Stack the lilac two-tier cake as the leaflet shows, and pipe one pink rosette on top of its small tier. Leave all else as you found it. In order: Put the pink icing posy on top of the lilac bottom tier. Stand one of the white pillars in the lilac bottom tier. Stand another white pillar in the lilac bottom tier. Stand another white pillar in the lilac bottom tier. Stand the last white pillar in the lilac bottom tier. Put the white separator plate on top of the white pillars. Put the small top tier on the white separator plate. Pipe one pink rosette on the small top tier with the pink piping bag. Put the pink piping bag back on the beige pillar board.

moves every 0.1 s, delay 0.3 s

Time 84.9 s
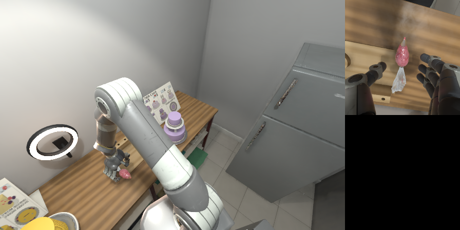C545 R417713343500600500450500414084t500445676i530553678m500553678r470553678e463559322

R499509500501497500500t500505500i500495500m500495500r500495500
R499517500502494499500t500501500i500499500m500499500r500499500
R499525500502493499500t500504500i500498500m500498500r500498500
R498528500502492499500t500502500i500498500m500498500
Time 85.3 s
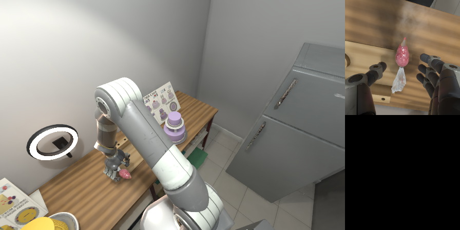C545 R417715343500600500451500413079t500448676i530550678m500550678r470550678e462560323

R499527500502495499500t500503500i500498500m500498500
R500523500t500501500i500498500
R501519500i500499500r500499500
R500515500
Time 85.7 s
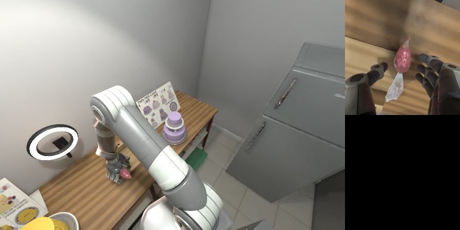C545 R416727343502600503460504408075t500450676i530549678m500548678r470549678e454569323

R500508500
hold
hold
Rt500504500i500496500m500496500r500496500
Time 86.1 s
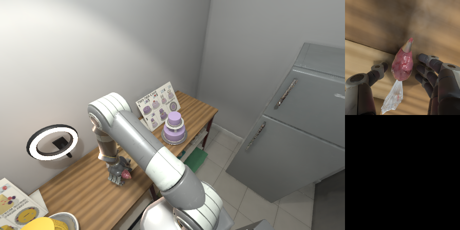C545 R416734343502600504460504408075t500450676i530548678m500548678r470548678e451574324

Rt500512500i500488500m500488500r500488500
Rt500512500i500488500m500488500r500488500
Rt500512500i500488500m500488500r500488500
Rt500512500i500488500m500488500r500488500
